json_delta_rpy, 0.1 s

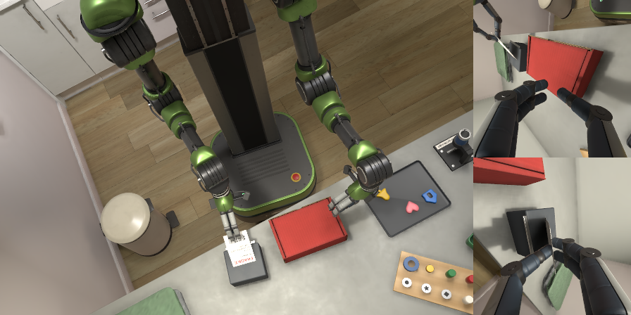R 517 -154 964, 85 -4 -53, 53 -3 85, 0, tips 0 -6 145, 12 6 147, -12 7 147. L 547 175 974, 12 -69 -71, -13 70 -70, 14, tips 0 16 145, 12 -15 147, -12 -15 146. Base. Camera 905 1 2394, -41 -5 -91, 28 94 -17

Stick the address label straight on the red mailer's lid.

{"right": {"position": {"x": 0.8, "y": 5.8, "z": 9.2}, "rotation": {"roll": 0.3, "pitch": -0.4, "yaw": 2.5}}}
